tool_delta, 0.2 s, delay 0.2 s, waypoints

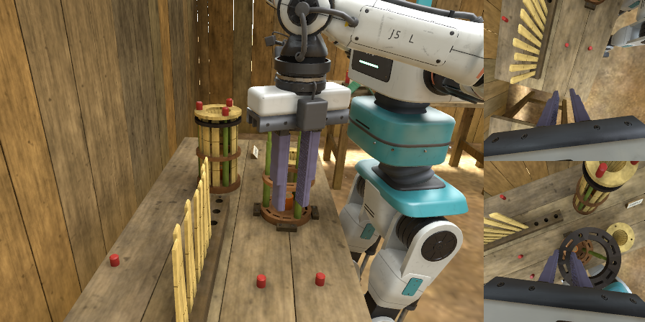R 115 286 890, -16 98 11, 56 0 83, 29. L 77 261 446, 0 100 0, 94 0 33, 28. Base. Camera 608, 1 41 91, 100 -2 0

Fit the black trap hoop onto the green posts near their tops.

R497500510500500500489 L500501500500500499500 B500500500
